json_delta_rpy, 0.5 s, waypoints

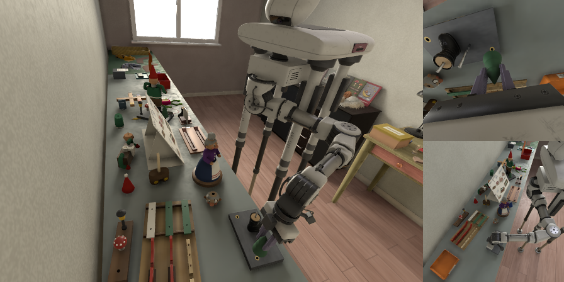R 588 386 118, 23 -10 -97, 38 92 0, 27. Base. Camera 989 536 716, -56 -62 -55, -78 62 9

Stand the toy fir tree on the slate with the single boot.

{"arm": {"position": {"x": -1.4, "y": 1.7, "z": -6.2}, "rotation": {"roll": 0.1, "pitch": -0.6, "yaw": 0.0}, "grip": 0.21}, "base": {"forward": -0.1, "left": 0.1, "turn_left": 0.0}}
